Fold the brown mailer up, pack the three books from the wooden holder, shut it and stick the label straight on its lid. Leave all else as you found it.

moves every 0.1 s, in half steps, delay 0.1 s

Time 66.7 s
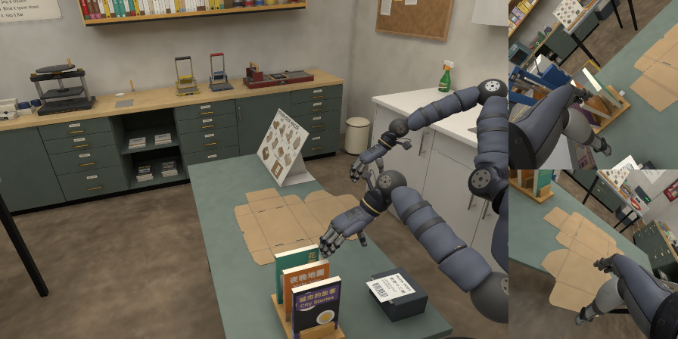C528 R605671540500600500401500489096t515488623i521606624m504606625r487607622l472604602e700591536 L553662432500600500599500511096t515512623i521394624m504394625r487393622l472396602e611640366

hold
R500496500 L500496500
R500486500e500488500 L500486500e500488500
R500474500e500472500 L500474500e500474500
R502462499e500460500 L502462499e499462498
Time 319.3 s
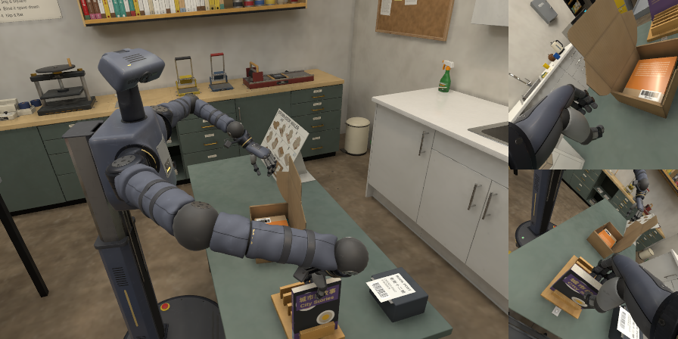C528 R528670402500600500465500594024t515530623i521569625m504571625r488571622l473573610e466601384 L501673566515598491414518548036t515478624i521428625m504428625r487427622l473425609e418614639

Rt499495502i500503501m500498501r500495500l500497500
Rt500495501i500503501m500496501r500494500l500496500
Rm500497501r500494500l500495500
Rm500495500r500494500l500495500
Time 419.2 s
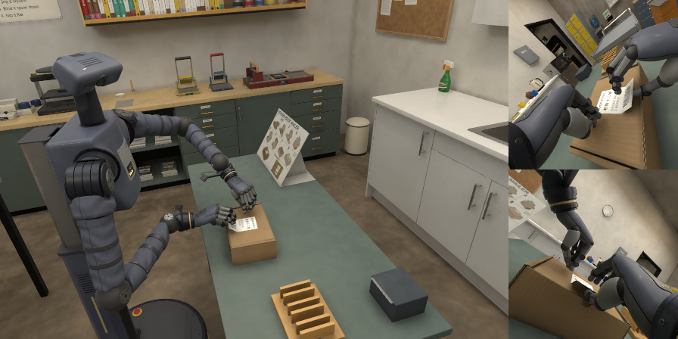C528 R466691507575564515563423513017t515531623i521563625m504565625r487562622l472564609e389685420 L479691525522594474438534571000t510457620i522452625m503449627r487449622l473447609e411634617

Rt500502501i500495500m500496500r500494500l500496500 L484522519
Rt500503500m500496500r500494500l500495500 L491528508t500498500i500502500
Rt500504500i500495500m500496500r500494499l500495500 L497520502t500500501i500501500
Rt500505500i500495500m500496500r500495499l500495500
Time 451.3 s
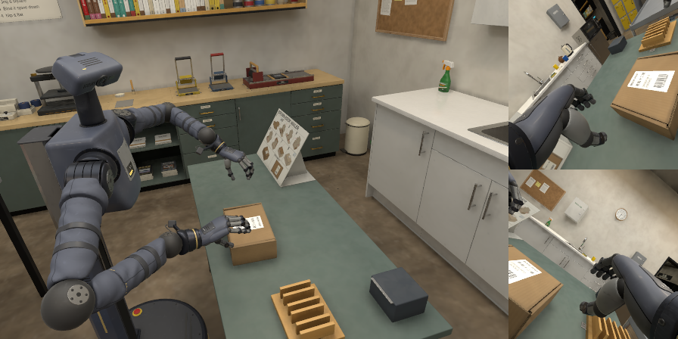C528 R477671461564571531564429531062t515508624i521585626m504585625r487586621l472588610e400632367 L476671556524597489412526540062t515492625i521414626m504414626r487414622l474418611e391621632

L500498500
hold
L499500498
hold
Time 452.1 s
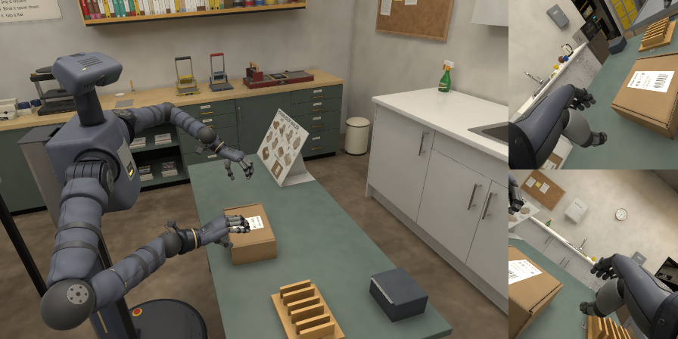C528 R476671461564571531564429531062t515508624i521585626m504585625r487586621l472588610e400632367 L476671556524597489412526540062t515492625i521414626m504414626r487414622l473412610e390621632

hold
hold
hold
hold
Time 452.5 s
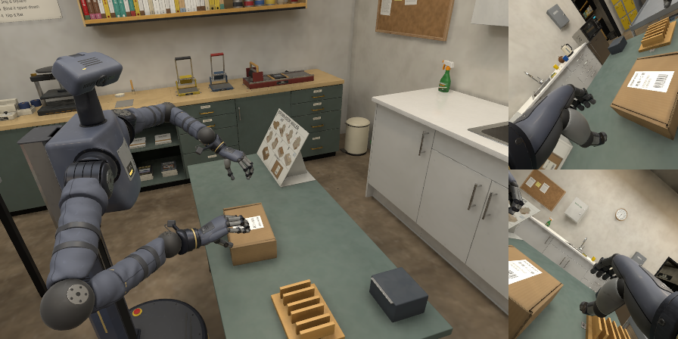C528 R476671461564571531564429531062t515508624i521585626m504585625r487586621l472588610e400632367 L476671556524597489412526540062t515492625i521414626m504414626r487414622l473412610e390621632

done
